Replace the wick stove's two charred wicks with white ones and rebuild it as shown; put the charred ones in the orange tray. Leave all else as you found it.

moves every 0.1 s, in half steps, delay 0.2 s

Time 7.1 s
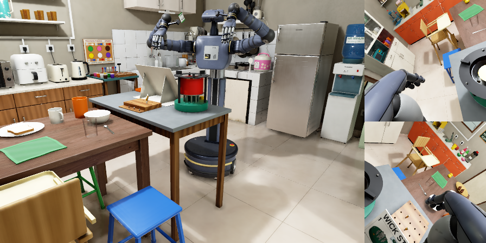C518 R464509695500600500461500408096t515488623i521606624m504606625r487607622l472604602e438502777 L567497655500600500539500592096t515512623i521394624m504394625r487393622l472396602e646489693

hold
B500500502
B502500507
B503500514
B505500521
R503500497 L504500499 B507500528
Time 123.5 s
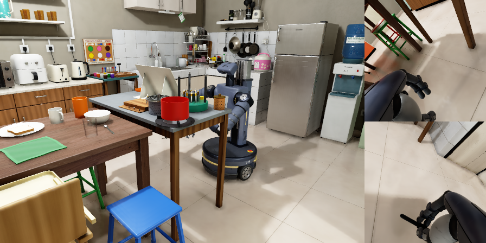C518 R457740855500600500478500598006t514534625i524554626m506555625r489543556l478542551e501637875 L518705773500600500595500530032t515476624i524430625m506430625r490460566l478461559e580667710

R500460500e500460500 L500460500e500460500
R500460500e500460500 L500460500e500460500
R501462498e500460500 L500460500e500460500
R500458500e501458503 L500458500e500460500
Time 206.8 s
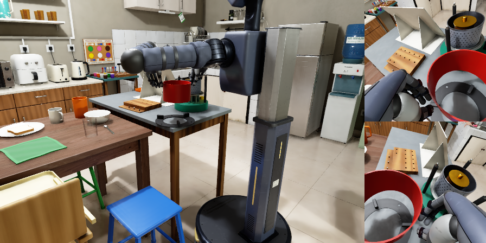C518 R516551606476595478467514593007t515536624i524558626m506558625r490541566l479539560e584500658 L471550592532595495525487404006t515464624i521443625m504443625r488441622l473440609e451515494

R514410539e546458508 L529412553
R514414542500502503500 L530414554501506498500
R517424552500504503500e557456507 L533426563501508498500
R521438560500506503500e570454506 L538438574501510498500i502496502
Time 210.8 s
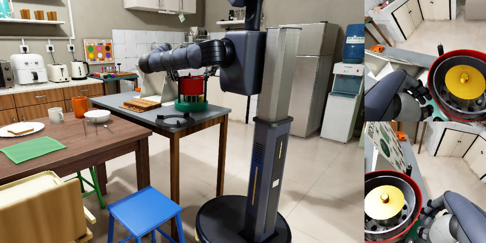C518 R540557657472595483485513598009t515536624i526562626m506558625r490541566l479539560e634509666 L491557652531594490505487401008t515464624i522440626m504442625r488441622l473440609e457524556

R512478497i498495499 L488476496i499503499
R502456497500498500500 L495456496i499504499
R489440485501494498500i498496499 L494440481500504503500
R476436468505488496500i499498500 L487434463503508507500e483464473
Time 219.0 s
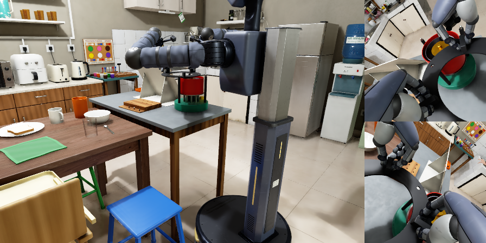C518 R517537633502600492435507576006t515534625i525555626m506555624r490543556l478542551e602492664 L477537626503600491466493406006t515464624i522443626m504443625r488449622l472446609e449515538

R536508580500504500500 L534508586
R536512580500504500500 L536510587502504501500e536490580
R536510580500504500500 L534510586502506501500
R533508578498504499500 L534510583
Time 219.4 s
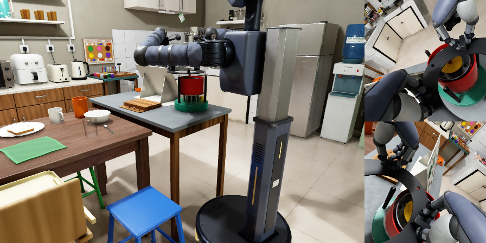C518 R525538651502600491438508578006t515534625i525555626m507555625r490543556l478542551e617496666 L484538645503600491463492407006t516464624i522443626m504443625r488449622l472446609e456514557

R530508571498504499500 L531510577500504500500
R525506555 L524506559
R517504537 L517504542
R507502517 L509500519
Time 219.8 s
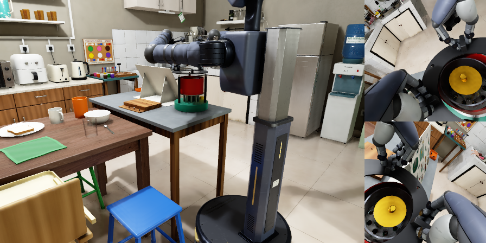C518 R532540668502599490440509580006t515534625i525555626m507555625r490543556l478542551e627499667 L491540663502600490460492409006t516464624i522443626m504443625r488449622l472446609e467512573

hold
L500498497
hold
R501498498500500500500
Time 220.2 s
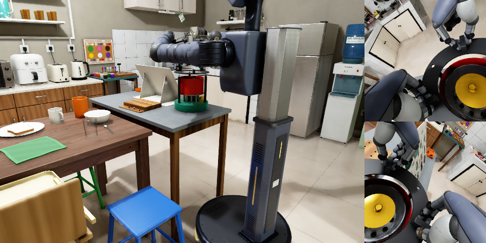C518 R534541672502600490440509580006t515534625i525555626m507555625r490543556l478542551e628500667 L493541667502600491460493409006t516464624i522443626m504443625r488449622l472446609e469512575

hold
hold
R498498499500500500500
hold
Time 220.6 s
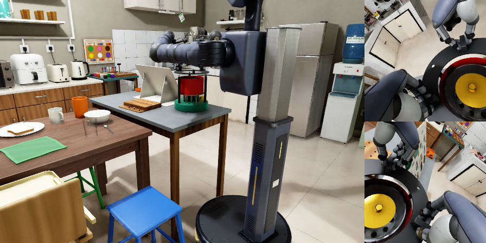C518 R534541672502600490441509580006t515534625i525555626m507555625r490543556l478542551e628500667 L493541667502600491460493409006t516464624i522443626m504442625r488449622l472446609e469512575

hold
R501498498
hold
R501502498 L503504500
R500512500 L502512501499502502500
R498518499 L500518500
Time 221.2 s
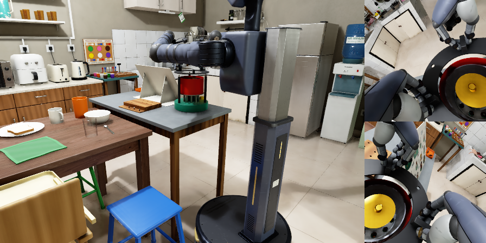C518 R534541672502600491441508580006t515534625i525555626m507555625r490543556l478542551e628500667 L493541667502600491460493409006t516465624i522444625m504442625r488449622l472446609e469512575

R498520499t504530486m499492496 L500518500
R500518497 L501516498
R501516498502500501500 L501514498
R501510498 L503510500
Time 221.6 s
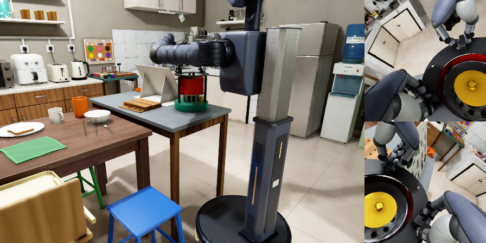C518 R533546672502600491441509580006t516534624i525555626m507555625r490543556l478542551e628502667 L493546667501600491459492409006t516465624i522444625m504443625r488449622l472446609e469515575

L503504500
R500504500 L501506498500500500500
Lm500506498
hold
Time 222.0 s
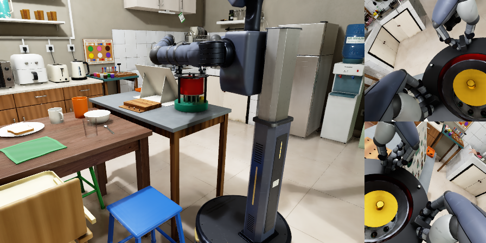C518 R534547671501600492441507580006t516534624i525555626m507555625r490543556l478542551e629503667 L493546667501600491460493409006t515465624i522444625m504443625r488449622l472446609e468515575

Rt501516495i497491497m499496499 Lt501486495i498508497m500503499
R500502500t500499500i500499500m500499500 L500504500t500501500i500501500m500501500
R500500500t500498500i500501500m500501500 L500502500t500502500i500499500m500499500r500498500l500498500
R500500500t500498500i500503500m500503500 Lt500502500i501497500m500497500r500497500l500497500
R500488500t500498500i500504500m500504500 L500488500t500502500i501496500m500495500r500495500l500495500
R500466500t500494500i501511500m500509500r500499502l500499501 L500468500t500507500i500490500m500492500r500488500l499489500
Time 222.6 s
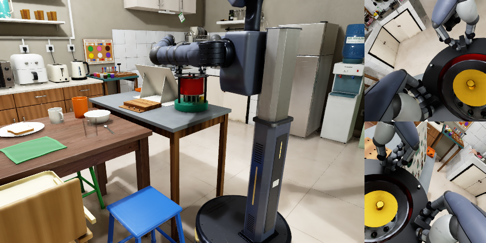C518 R534547671501600491441508580010t516531625i525556626m507556625r490543556l478542551e628503667 L493547667501600491459492409010t515467624i522443626m504442625r488448622l472446609e468515575

R503444500t500486499i499517499m500516500r500498506l501497503 L497444498t500514500i499484500m500484500r500478500l500482500
R508428499t500482499i500521499m500521500r500499505l500499504e498486499 L495426494m500487500r500481500e502454501
R528426503t500487500i498515500r500499503l500499503e523462492 L484426481r500489500l500488500
R556440508i499508500r500499505l501500506e551464487 L465440463r500496500l501494500
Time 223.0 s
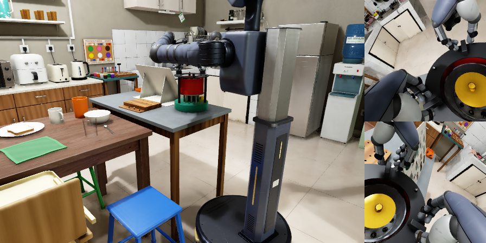C518 R534538672501600491441508580031t515522624i525569626m507568625r490541559l478540553e628499666 L493538667501600491459492409031t515476624i522430626m504430625r488431622l471431609e469509575

R574454517r500499505e569488486 L454456444r500499500
R580470523 L450468432
R568480525 L458480435
R548488522r500500501 L470488449
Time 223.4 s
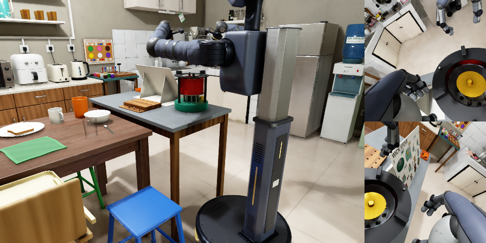C518 R547526674501600491441507580053t515512624i524581625m507581625r490540565l479539559e642495663 L485526658501600491460493409042t515482624i522425626m504425625r488424622l472423609e462505566

R527492517 L483492468
R511496508 L494498488
hold
hold
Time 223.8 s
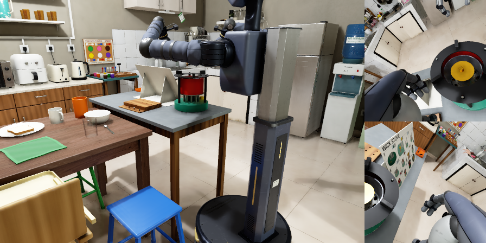C518 R556523678501600491441508580054t515512624i524581625m507581625r490540566l479540559e648496662 L479523648501600491460493409042t515482624i522425626m504425625r488424622l473423609e458506560

L500500500
hold
hold
L498500499
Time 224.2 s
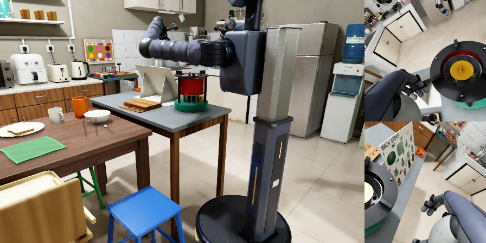C518 R556523679501600491441508580054t515512624i524581625m507581625r490540566l479540559e648496662 L479523648501600491459492409042t515482624i522425626m504425625r488424622l473423609e458506560

hold
hold
hold
hold
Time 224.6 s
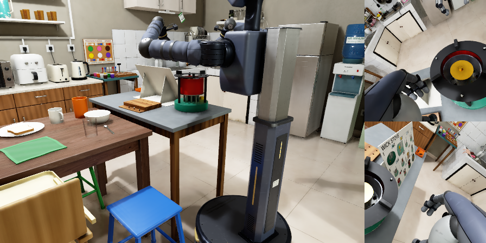C518 R556523679501600491441508580054t515512624i524581625m507581625r490540566l479540559e648496662 L479523648501600491459492409042t515482624i522425626m504425625r488424622l473423609e458506560

hold
hold
hold
hold
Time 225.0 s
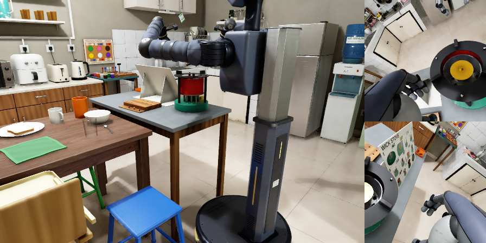C518 R556523678501600491441508580054t515512624i524581625m507581625r490540566l479540559e648496662 L479523648501600491459492409042t515482624i522425626m504425625r488424622l473423609e458506560

done
